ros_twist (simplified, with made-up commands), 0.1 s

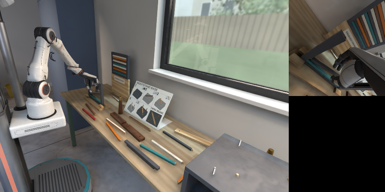R 505 336 891, 11 -34 -93, 99 14 6, 30, tips 21 41 177, 34 92 178, 9 92 178, -14 58 93, -30 56 84. Base. Camera 108 -1155 1461, 51 77 -38, 84 -54 5

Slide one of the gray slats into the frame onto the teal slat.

twist: {linear: {x: -0.002, y: -0.009, z: 0.000}, angular: {x: -0.13, y: -0.07, z: -0.04}}
gripper: {position: 0.030}
thumb: {thumb_x: 0.000, thumb_y: 0.000, thumb_z: 0.000}
index: {index_x: 0.000, index_y: 0.000, index_z: 0.000}
middle: {middle_x: 0.000, middle_y: 0.000, middle_z: 0.000}
ring: {ring_x: 0.001, ring_y: -0.008, ring_z: 0.011}
little: {little_x: 0.000, little_y: 0.000, little_z: 0.000}
cmd_vel: {linear: {x: 0.000, y: 0.000}, angular: {z: 0.00}}
